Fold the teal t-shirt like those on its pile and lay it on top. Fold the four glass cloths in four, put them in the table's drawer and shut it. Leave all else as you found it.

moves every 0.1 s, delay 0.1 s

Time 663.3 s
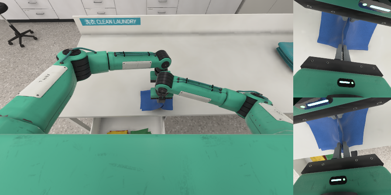C561 R513660334499599510600501501008e603614303 L515660356501599489400501498003e429585332 E500560

hold
hold
R499491499 L500491499
R499481499 L500481499501500500500
R499472499501499500500 L499472499e498483505
R499466498 L498466498500499500500
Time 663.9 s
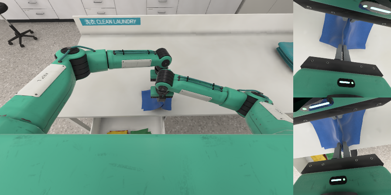C561 R513657334499599510600501501008e603613304 L515656356501599490400501498003e428583333 E500560

R498463498501498499500e498484514 L496462498499497500500
R496462497501495499500e499476519 L494462496499495500500
R495469495501492500500e501473518 L490469495499493500500
R495477493501491500500e501480513 L487477493498491500500
R495485493501489499500 L486485492499489500500
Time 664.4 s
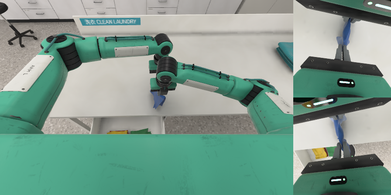C561 R512638333499599512600500509008e603603312 L512638355502599489400501491003e422573335 E500560

R495492493500487499500 L486492491500487499500
R496495492500486499500 L486495491500486499500
R496495492501486499500 L485496490500486499500
R496496492501486499500 L485496488500486499500
R496497492500486499500 L485497488500486499500
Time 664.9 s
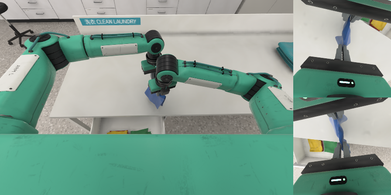C561 R510633330497599513595499531008e602598315 L506633351506599489405502470003e411572333 E500560

R496497493500486499500 L485498488500486499500
R495498493500486499500 L484498488500486499500
R495499493500487499500 L485498487500486499500
R495499493501486499500 L486499487501486499500e483498494
R494499493501486499500 L486500487501486500500
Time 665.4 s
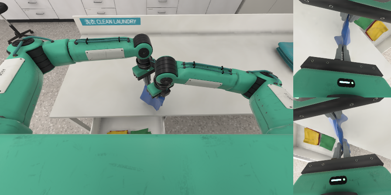C561 R508632326495599513582496557008e602596316 L497632344511599492418504443003e399573329 E500560

R494499493501486499500 L486499487501486500500
R494500493501486499500 L486499487501486499500
R494500494501486499500 L486500486501487499500
R494499494501487499500 L486500486501487499500
R493499493500487500500 L486500486500486500500
